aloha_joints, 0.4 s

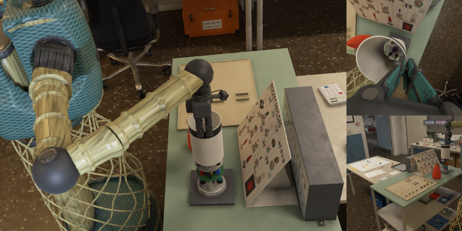R joints 152 85 33 123 -83 -92 46, 537 -490 373, -1 0 -100, -18 -98 0, 7. Torso joints 795. Base. Camera 418 -1478 1349, 2 74 -67, 98 -14 -13
[2.661, 1.484, 0.571, 2.150, -1.457, -1.609, 0.806, 0.06, 0.795, 0.000, 0.000, 0.000]

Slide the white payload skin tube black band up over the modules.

[2.649, 1.495, 0.557, 2.153, -1.476, -1.586, 0.826, 0.00, 0.796, 0.000, 0.000, 0.000]
